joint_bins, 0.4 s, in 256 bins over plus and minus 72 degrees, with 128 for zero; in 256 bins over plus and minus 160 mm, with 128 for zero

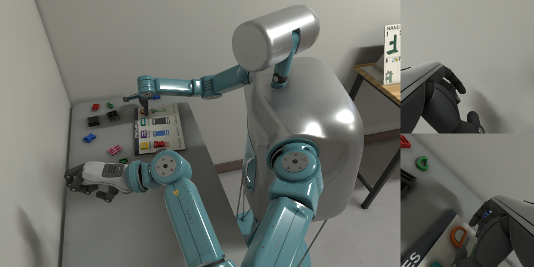R joints 47 35 -27 91 6 -111 88, 555 -407 18, 0 0 -100, 22 -98 0, 27, tips 15 18 107, 16 77 108, 6 43 69. L joints 81 65 -52 133 31 -75 63, 569 261 303, 57 0 -82, -82 0 -57, 23, tips 17 -20 106, 17 -73 107, 7 -43 74. Torso joints 210. Base. Camera 328 660 852, -2 -74 -67, -100 0 2

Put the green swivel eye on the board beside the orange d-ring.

129 129 121 140 133 132 118 72 128 128 128 128 127 127 128 128 130 128 128 128 128 128 128 128 62 128 128 128 128 128 128 128 128 128 128 128 128 128
